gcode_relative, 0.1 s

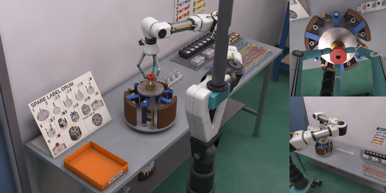R 471 -191 283, -1 -1 -100, -65 -76 1, 40, tips 0 -25 199, 23 14 199, -23 13 200. Base. Camera -717 1335 1463, 52 -65 -56, -78 -63 1

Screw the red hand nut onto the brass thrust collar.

G91 G1 X-0.5 Y0.3 Z-2.9 A-0.2 B0.4 C0.0 S24.8
